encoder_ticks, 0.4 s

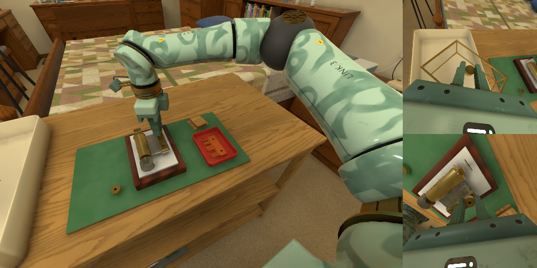R joints 119 24 -105 85 -107 99 -32, 577 -114 889, -1 0 -100, 87 -49 0, 23. L joints 64 71 -32 114 -121 67 -8, 608 324 994, 74 -36 -57, -44 -90 0, 21. Torso joints 190. Base. Head -31 45. Camera 205 -42 1224, 60 -37 -71, -52 -86 0
3407,2323,854,3021,833,3175,1684,23,2781,2861,1681,3345,666,2806,1958,21,190,0,0,2048,1694,2561

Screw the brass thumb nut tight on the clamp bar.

3369,2330,911,3021,769,3225,2266,13,2782,2861,1682,3346,667,2807,1958,0,190,0,0,2048,1694,2561
